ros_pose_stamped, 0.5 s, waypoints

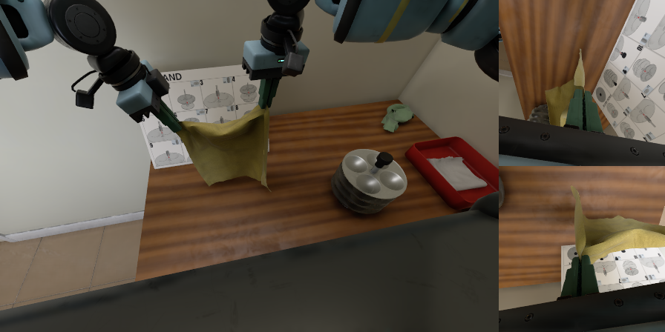R 520 -124 298, 7 11 -99, -19 98 9, 2. L 515 84 269, 2 -33 -94, 100 1 1, 2. Base. Camera 154 -14 566, 58 -12 -80, -20 -98 0
right_pose: {position: {x: 0.5201, y: -0.1237, z: 0.2976}, orientation: {x: -0.094, y: 0.993, z: 0.051, w: 0.040}}
right_gripper: {position: 0.0024}
left_pose: {position: {x: 0.5149, y: 0.0845, z: 0.2690}, orientation: {x: 0.693, y: 0.701, z: -0.114, w: 0.126}}
left_gripper: {position: 0.0018}
base: {forward: 0.0000, left: 0.0000, turn_left: 0.000}

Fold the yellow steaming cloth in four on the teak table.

right_pose: {position: {x: 0.5210, y: -0.1237, z: 0.2838}, orientation: {x: -0.007, y: 0.997, z: 0.073, w: 0.037}}
right_gripper: {position: 0.0051}
left_pose: {position: {x: 0.5217, y: 0.1010, z: 0.2852}, orientation: {x: 0.702, y: 0.704, z: -0.070, w: 0.079}}
left_gripper: {position: 0.0000}
